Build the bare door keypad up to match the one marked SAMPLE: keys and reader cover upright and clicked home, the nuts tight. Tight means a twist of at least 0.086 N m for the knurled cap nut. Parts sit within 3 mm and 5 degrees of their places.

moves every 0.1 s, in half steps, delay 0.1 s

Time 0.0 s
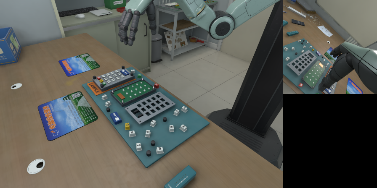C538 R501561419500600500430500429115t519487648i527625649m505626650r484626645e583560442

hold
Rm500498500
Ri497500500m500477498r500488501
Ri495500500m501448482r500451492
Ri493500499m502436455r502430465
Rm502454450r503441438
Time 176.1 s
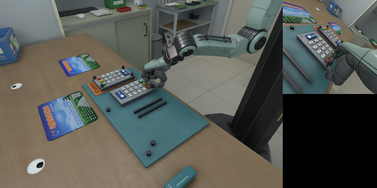C538 R513621418501600501418500558006t521538629i524573631m508554576r487551568e619573436

R500500500501442503500m500500507r500497508
R500500500499446502500m500500507r500499506
R497498501499448502500i499500500m500499506r500500505
R499500502499450502500m500499505r500500503
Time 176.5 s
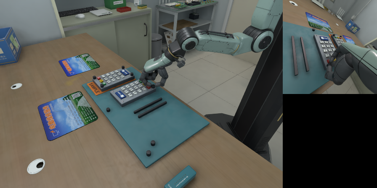C538 R513621418499600501401499516005t522539629i524573631m508554584r487548576e626574439

R500500500499450502500m500500502
R498500499500450500500m500500502
R497500501499452497500
R497500501499450497500
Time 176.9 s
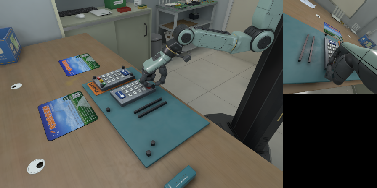C538 R512621418498600501403498477005t522539629i524573631m508553589r487548579e627574439

R498500499499446497500
R498500499501442498500
R498500499501438498500
R498500499499434497500
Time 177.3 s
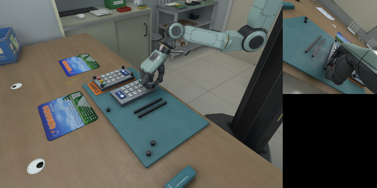C538 R512621418499600501420500440004t522539629i524573631m508553590r487548579e619574440

R498500499499430497500
R500500500499426497500
R500500500501422498500
R499498497501418498500
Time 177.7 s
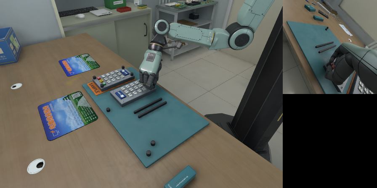C538 R512621418500600500462500408004t522539629i524573631m508553590r487548579e604571441

R500498496499416497500
R501500498499418497500
R501500498501430498500
R501498498502446497500
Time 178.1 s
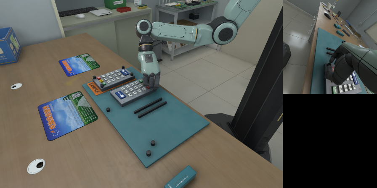C538 R512621417499600500524500403004t522539629i524573631m508553590r487548579e586564442

R501498498502470497500
hold
hold
hold
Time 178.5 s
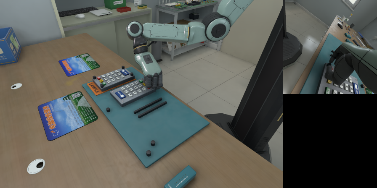C538 R512621417500600500548500412004t522539629i524573631m508553590r487548579e578561440

R500500500500504500500t500503500i501496500
R500500500500512500500t500505500i501494500
R502500501500540500500
R501502503500570500500t500504499i500500499
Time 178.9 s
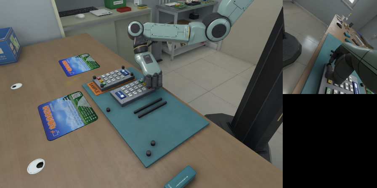C538 R512621417500600500544500410001t522542629i524571631m508553590r487548579e579561441

R501502503500584500500t500501498i500497498m500500499
R501502503499586502500t501503497i500495497m500500497r500500498
R502502501501584503500i501495498m500499496r500500496
R501502503502582501500t502504498i501495498m500500496
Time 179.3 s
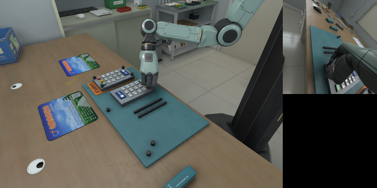C538 R512621417501600500487500401000t521542629i524570631m508553589r487548579e596568442

R501502503499576502500t502505498i501495498m500500496r500500496
R503502502499572502500t502506498i501494498m500500496r500500497
R503502502499570502500t501507497m500500496r500500497
R502502501501564503500i501493497m500500496r500501497
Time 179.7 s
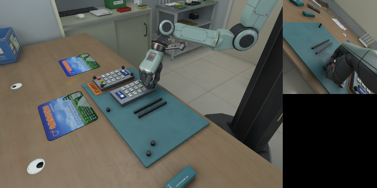C538 R512621418501600500434500425000t522542629i525569631m508553583r487548574e613573440

R503502499501560503500
R503502499501556503500m500500497r500501497
R502502501501554503500m500500497r500501497
R502502501501550503500
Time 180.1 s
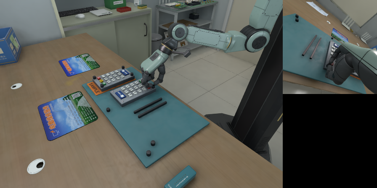C538 R512621418500600500407500463000t522542629i524569631m508553579r487550570e624574439

R503502499501548503500i501494497m500501498r500501498
R503502499500548500500
R501502498500550500500
R501502498500552500500
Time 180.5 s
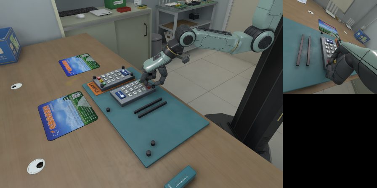C538 R512621418498600500400498500001t522542629i524569631m508554576r487551567e627574439

R501502498500554500500
R501502498501556498500
R501502498499560497500
R501504498499566497500
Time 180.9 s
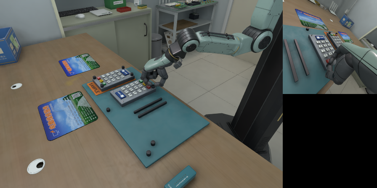C538 R513621418498600500409498541001t521542629i524569631m508554576r487551567e624574438

R501502498499572497500
R501502498501574498500
R499502497501576498500
R499502497499578497500
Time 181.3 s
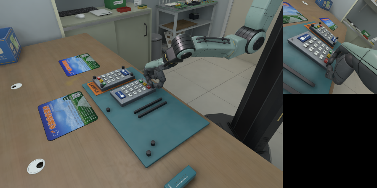C538 R513621418499600500442499582001t521541629i524569631m508554576r487551567e613572432

R499502497499568497500
R499502497502552497500
R498502499501528498500
R498502499499508497500
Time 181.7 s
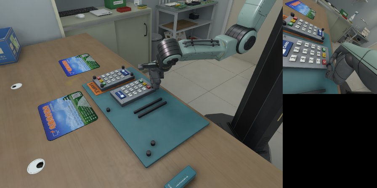C538 R514621418499600501489499599001t521542629i524569631m508554576r487551567e599568425

hold
Rt503508496r499501500
Rt502506497i501495498r500501500
R498502499500494500500t500502499i500498499r501500500
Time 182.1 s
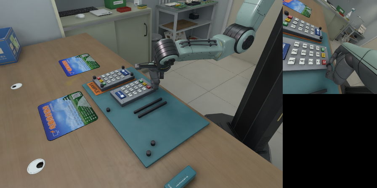C538 R514621418500600500493499600001t521542629i524569631m508554576r487551567e597568424

R497502501500484500500t500499500i500501500r501499500
R497502501498456499500r500499500
R499502502499428497500t500499500
R501502503500418500500t500498500i500502500
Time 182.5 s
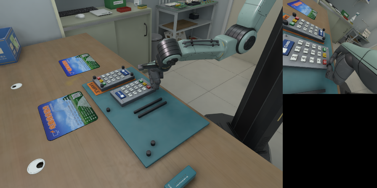C538 R513621418500600500476500597002t521541629i524570631m508554576r487551567e602569426

R501500503499418502500t500497500i500503500
R501500503501422503500m500500501r500500501
R500500500501424503500t501500500m500499506r500498506
R498500499501428503500m500500507r500499508
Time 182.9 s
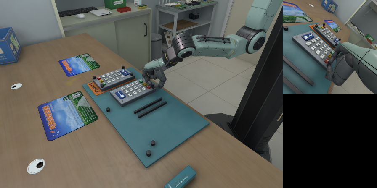C538 R513621418500600501425500566006t521538629i524572631m508554576r487551567e617573435

R499500502500434504500m500500507r500500508
R499500502498440503500m500500507r500499506
R499500502499444502500m500499506r500499504
R499500502499446502500
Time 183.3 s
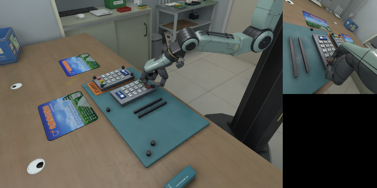C538 R513621418499600501402499521005t522539629i524573631m508553585r487549577e626574439

R500500500500448500500r500500501
R498500499500450500500r500500501
R498500499498448499500m500500501
R497500501499446497500
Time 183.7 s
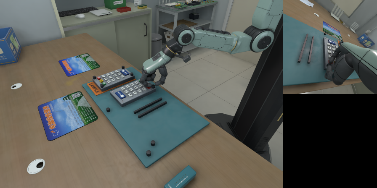C538 R512621418498600501402499480004t522539629i524573631m508552589r487548579e627574439

R497500501499444497500
R498500499499440497500
R500500500501436498500
R498500499501430498500
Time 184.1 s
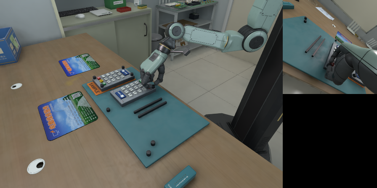C538 R512621418500600500420500440004t522539629i524573631m508552590r487548580e619574440

R498500499499424497500
R498500499499420497500
R499500497499416497500
R499500497499414497500
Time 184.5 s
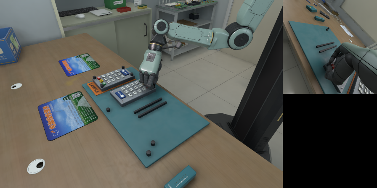C538 R512621418499600501465500406004t522539629i524573631m508552590r487548580e603571441

R501498498501414498500
R501498498501426498500
R501498498500444496500
R501500498502468497500
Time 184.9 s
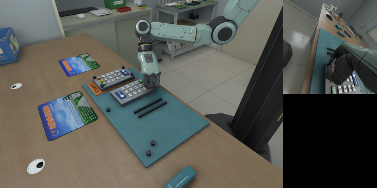C538 R512621417499600500526500404004t522539629i524573631m508552590r487548580e585564442

hold
hold
R502498501500500500500
hold
